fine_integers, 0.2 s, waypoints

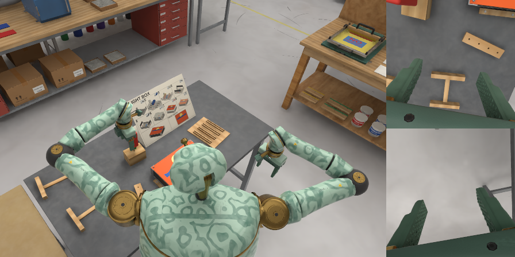R 320 -312 310, -1 1 -100, 72 69 0, 66. L 450 314 312, 0 2 -100, -80 -60 -1, 73. Base. Camera -375 68 1305, 68 -4 -73, -1 -100 5
32018,-31224,30996,-12262,-28813,-62,6642,44963,31415,31174,-27969,13878,111,7288,0,0,0

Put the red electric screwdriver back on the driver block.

32013,-31214,31007,-12265,-28823,-49,6642,39769,31239,31243,-28119,13873,236,7289,-8,-1,1
